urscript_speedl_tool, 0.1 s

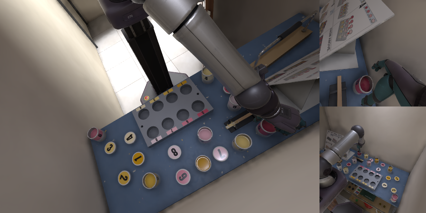R 248 588 173, 0 100 -1, 97 0 -26, 88, tips 15 -5 124, 24 98 125, 7 99 125, -10 40 66, -22 39 60. Base. Camera 697, -23 88 41, 97 25 0

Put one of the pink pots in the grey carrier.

speedl(in_tool([0.001, -0.007, 0.109, 0.03, 0.03, 0.03]), a=5)
rq_move(44)
set_thumb([-0.001, 0.010, 0.000])
set_index([0.000, 0.000, 0.000])
set_middle([0.000, 0.000, 0.000])
set_ring([0.000, 0.000, 0.000])
set_little([0.000, 0.000, 0.000])
set_base([0.000, 0.000, 0.00])
